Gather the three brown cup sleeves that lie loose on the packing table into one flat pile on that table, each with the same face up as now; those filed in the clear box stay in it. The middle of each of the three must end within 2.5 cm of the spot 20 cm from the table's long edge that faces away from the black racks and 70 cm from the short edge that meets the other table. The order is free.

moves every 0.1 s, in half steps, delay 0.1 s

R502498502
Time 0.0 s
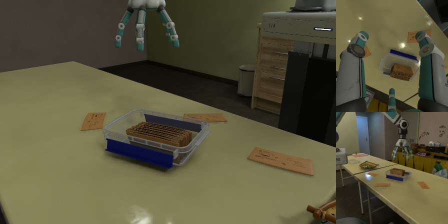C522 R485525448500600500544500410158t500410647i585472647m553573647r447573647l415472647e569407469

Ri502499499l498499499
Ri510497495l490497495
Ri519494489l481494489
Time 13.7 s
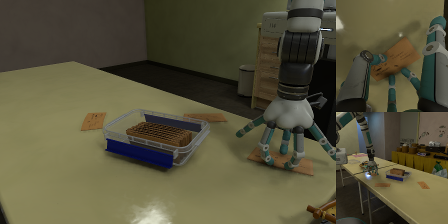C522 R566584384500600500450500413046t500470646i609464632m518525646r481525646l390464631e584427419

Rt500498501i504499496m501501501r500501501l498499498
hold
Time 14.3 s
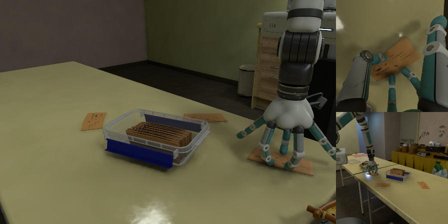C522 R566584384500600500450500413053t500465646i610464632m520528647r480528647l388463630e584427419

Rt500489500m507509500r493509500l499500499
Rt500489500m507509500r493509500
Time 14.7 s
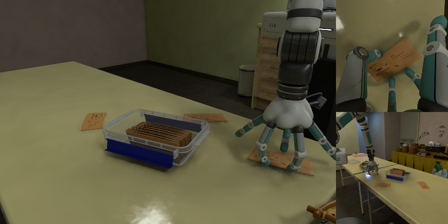C522 R566584385500600500450500413076t500453647i610464632m527537647r473537647l387463629e584427419

hold
hold
hold
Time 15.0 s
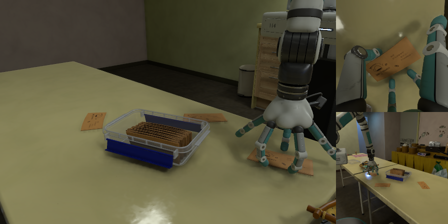C522 R566584384500600500450500413082t500451647i610464632m529539647r471539647l387463629e584427419

R502502502
R502506502
R500506502
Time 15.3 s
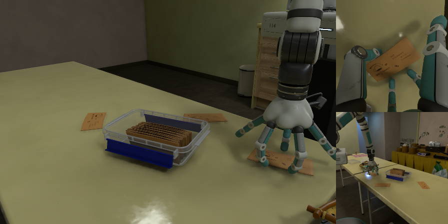C522 R566584384500600500450500413082t500451647i610464632m529539647r471539647l387463629e584427419

hold
hold
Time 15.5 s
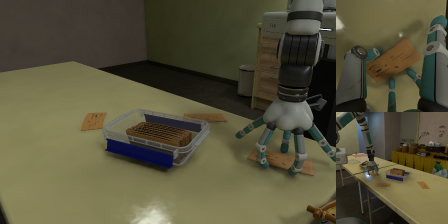C522 R566585384500600500450500413081t500451647i610464632m529539646r471539647l387463629e584428418

Rt500502500i503499497m498499500r501499500
Rt500505500m496496500r503496500
Rt500508500m494493500r505493500
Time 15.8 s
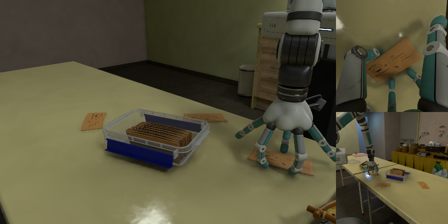C522 R566585384500600500450500413081t500452647i610464632m529539646r472539647l387463629e584428418

Rt500510500m493491500r507491500
R502500502t500511500m493491500r507490500
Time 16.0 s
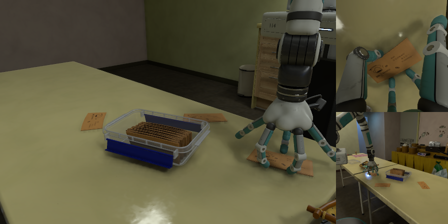C522 R566585384500600500450500413071t500457647i610464632m526535646r475535647l387463629e584428418

Rt500502500m499499500r501499500
Rt500505498i501500499m497496498r502496498l503501503
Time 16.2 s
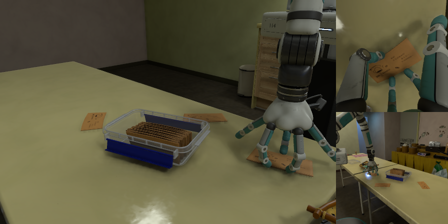C522 R566585384500600500450500413062t500462647i610464632m523532647r477532647l387463629e584428419

Rt500506498i497501502m497495498r503495498l506502505
Rt500506498i494502505m496494498r504494498l506502505
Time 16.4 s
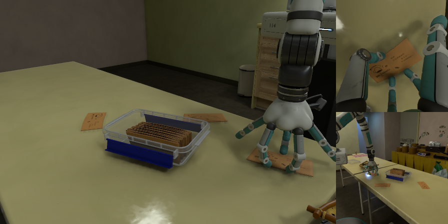C522 R566585384500600500450500413062t500462646i610465632m523532646r477532647l388464630e584428418

Ri494502505l506502505
Ri496501503l506502505
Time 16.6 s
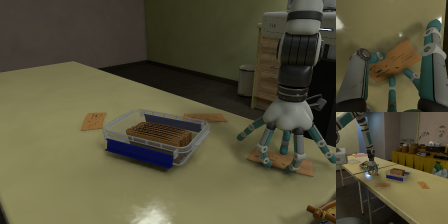C522 R566585384500600500450500413062t500462646i604466637m523532646r477532646l393465634e584428418

Ri498501502l506502505
Rl506502504
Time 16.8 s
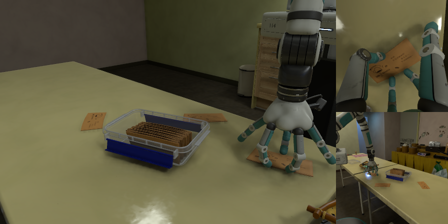C522 R566585384500600500450500413062t500462646i601467639m523532646r477532646l397466637e584428418

Ri499500500l506502504
R502496504i499500500l506502504
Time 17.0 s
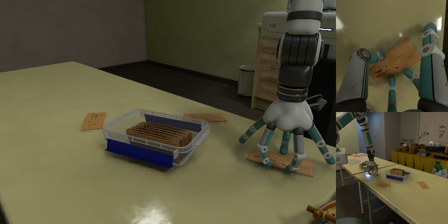C522 R566585384500600500450500413062t500462646i600468640m523532646r477532646l400467639e584428418

R502490504i498500501l507502504
R500476504i495501503
